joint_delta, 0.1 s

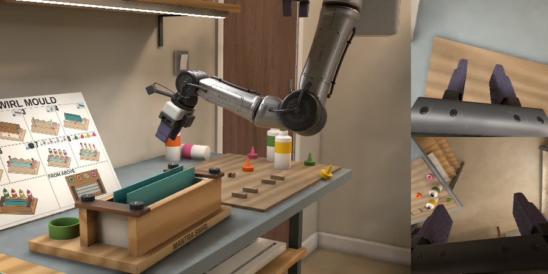R joints 32 131 -38 130 118 -70 40, 250 -501 517, 0 0 -100, -49 -87 0, 94. L joints 10 15 -14 101 16 -77 4, 530 220 140, 49 -11 -87, -22 -98 1, 36. Torso joints 740. Base. Camera 14 1685 388, 26 -95 -16, -96 -26 0

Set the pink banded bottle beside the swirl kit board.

R498499502501500500503500 L501502501500502500498500 B493478482
